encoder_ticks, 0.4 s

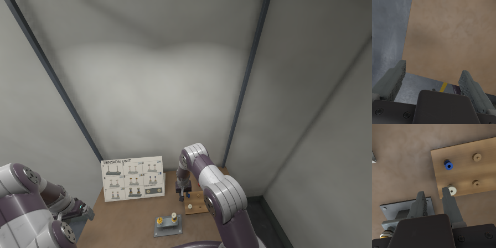R joints -14 46 32 86 -1 16 21, 438 -98 121, 0 0 -100, -13 -99 0, 29. L joints 37 46 -3 111 0 26 -37, 380 429 237, 0 0 -100, 0 -100 0, 94. Torso joints 884. Base. Camera 30 -18 959, 81 -19 -56, -23 -97 0
1894,2575,2411,3022,2041,2230,2292,29,2469,2571,2016,3308,2048,2346,1627,94,884,0,0,2048

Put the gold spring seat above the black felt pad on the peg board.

1752,2482,2418,3100,2052,2245,2424,34,2468,2571,2016,3308,2049,2345,1627,94,884,0,0,2048
